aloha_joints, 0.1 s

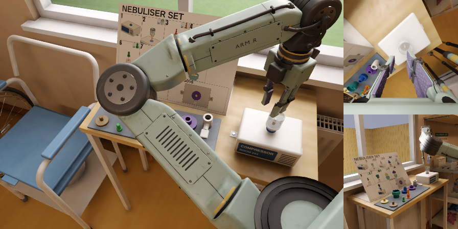R joints -14 104 62 124 -119 -104 159, 439 -267 177, 0 1 -100, -99 10 0, 30. Torso joints 616. Camera 252 179 647, 53 -37 -77, -61 -79 -4
[-0.245, 1.818, 1.081, 2.160, -2.069, -1.822, 2.773, 0.25, 0.616]

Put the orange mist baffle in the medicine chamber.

[-0.404, 1.825, 1.091, 2.174, -2.072, -1.803, 2.582, 0.25, 0.616]
